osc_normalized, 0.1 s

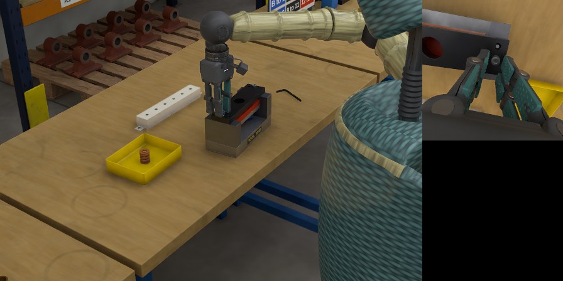R 691 -73 141, 0 0 -100, -20 98 0, 22. Base. Camera -605 1041 1051, 66 -55 -51, -65 -76 -3

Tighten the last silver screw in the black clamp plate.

[0.001, -0.013, 0.003, 0.002, 0.001, -0.222, 0.86, 0.000, 0.000, 0.000]
